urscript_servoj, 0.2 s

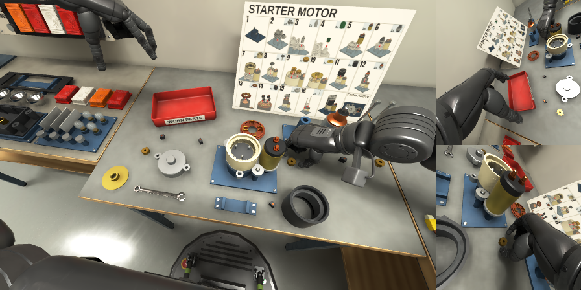R joints 94 64 -92 131 77 -49 13, 397 -141 847, 2 2 -100, 54 84 2, 20, tips 15 22 124, 15 71 125, 6 43 74, -10 40 66, -21 39 59. L joints 121 68 -84 101 116 -79 -17, 459 277 1064, 0 -1 -100, -57 82 0, 94, tips 15 8 124, 23 -101 126, 7 -102 126, -10 -41 66, -22 -39 60. Torso joints 198. Base. Camera 137 14 1269, 53 12 -84, 18 -98 -2
servoj([1.6394, 1.1238, -1.6064, 2.2809, 1.3420, -0.8558, 0.2198]) # right
rq_move(202) # right
set_thumb([0.015, 0.022, 0.124]) # right
set_index([0.015, 0.071, 0.125]) # right
set_middle([0.006, 0.043, 0.074]) # right
set_ring([-0.010, 0.040, 0.066]) # right
set_little([-0.021, 0.039, 0.059]) # right
servoj([2.1058, 1.1833, -1.4596, 1.7571, 2.0246, -1.3856, -0.2980]) # left
rq_move(5) # left
set_thumb([0.015, 0.008, 0.124]) # left
set_index([0.023, -0.101, 0.126]) # left
set_middle([0.007, -0.102, 0.126]) # left
set_ring([-0.010, -0.041, 0.066]) # left
set_little([-0.022, -0.039, 0.060]) # left
set_torso([0.198])
set_base([0.000, 0.000, 0.0000])

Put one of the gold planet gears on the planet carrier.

servoj([1.6130, 1.1192, -1.6175, 2.2738, 1.3077, -0.8360, 0.2241]) # right
set_little([-0.021, 0.039, 0.060]) # right
set_thumb([0.015, 0.008, 0.125]) # left
set_middle([0.007, -0.102, 0.125]) # left
set_little([-0.021, -0.039, 0.060]) # left
set_base([0.000, 0.000, -0.0001])
